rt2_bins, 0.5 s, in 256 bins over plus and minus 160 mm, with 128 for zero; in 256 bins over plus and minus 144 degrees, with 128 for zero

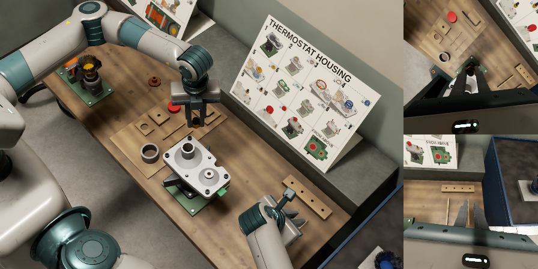R 581 -406 990, 62 -11 -78, -18 -98 0, 18. L 568 -19 1072, 0 0 -100, 77 -64 0, 25. Base. Camera 32 -588 2234, 38 38 -84, 71 -70 0

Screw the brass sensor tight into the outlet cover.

0 128 128 128 128 128 128 220 85 54 132 128 128 134 228 128 128 128
